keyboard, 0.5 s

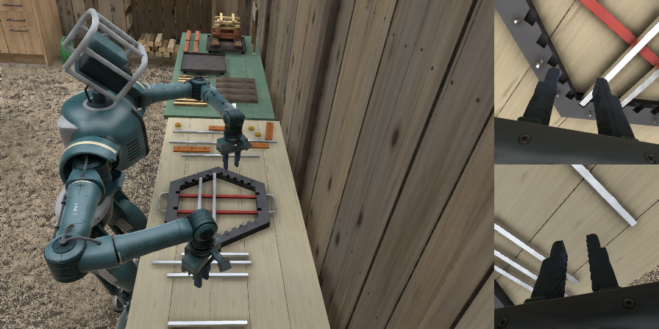R -59 896 687, 0 100 1, -52 0 -86, 22. L 4 918 1252, 0 100 -1, -88 0 -47, 36. Base. Camera 1037, 4 59 81, 100 -7 0

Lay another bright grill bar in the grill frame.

L> d51 f11 w99 q29
